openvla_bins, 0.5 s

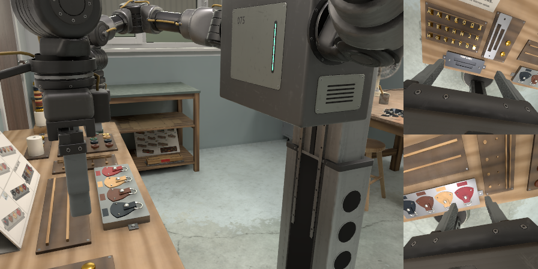R -338 -31 1068, -1 96 29, -35 -27 90, 59. L -156 60 411, -1 96 29, -39 -27 88, 110. Base. Camera 450, 1 -96 -29

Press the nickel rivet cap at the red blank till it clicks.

127 127 127 128 128 128 138 128 128 128 128 128 128 255 128 128 128
